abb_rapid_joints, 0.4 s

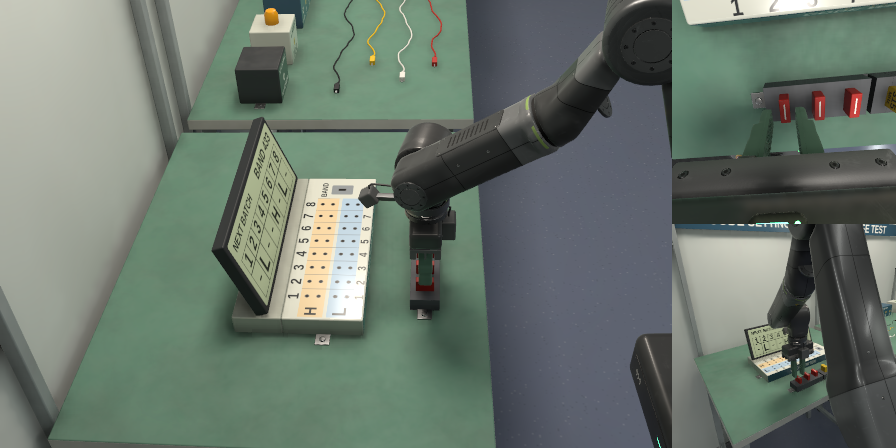R joints 15 36 91 0 54 -12, 498 -187 66, 0 0 -100, -6 -100 0, 24. Torso joints 385. Base. Camera 544 747 947, 7 -77 -64, -100 -4 -7
MoveAbsJ [15.3,35.7,90.6,0.2,53.7,-12.1], vmax, fine, tool0;
g_MoveTo 23.9;
Set_torso [385.4];
Set_base [0.0,0.0,0.0];

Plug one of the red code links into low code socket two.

MoveAbsJ [15.1,38.1,91.4,-0.4,50.7,-11.7], vmax, fine, tool0;
g_MoveTo 0.0;
